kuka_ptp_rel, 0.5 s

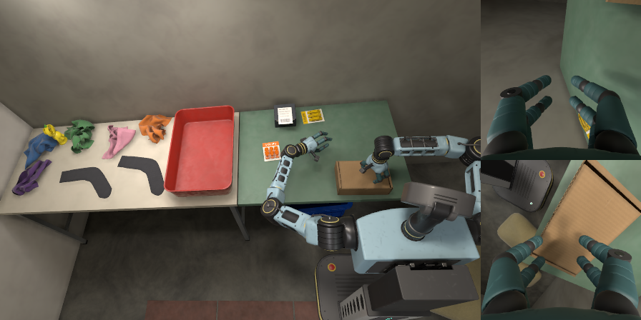R joints 98 20 -94 105 96 -89 54, 410 -13 150, 0 -4 -100, 86 51 -2, 52, tips 18 -34 131, 19 34 131, -19 34 131, -19 -34 131. L joints 39 48 -44 80 128 -43 -79, 623 161 126, 46 -85 -27, -9 26 -96, 28, tips 18 22 131, 19 -22 131, -19 -22 131, -19 22 131. Torso joints 665. Base. Camera -209 392 1390, 50 13 -85, 1 -99 -15

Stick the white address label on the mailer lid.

R: PTP_REL {A1 0.16, A2 3.42, A3 1.35, A4 -0.49, A5 0.52, A6 -3.49, A7 -23.18}
R: GRIP(51.9)
L: PTP_REL {A1 -5.70, A2 2.23, A3 2.96, A4 2.89, A5 -2.46, A6 19.08, A7 4.92}
L: GRIP(27.5)
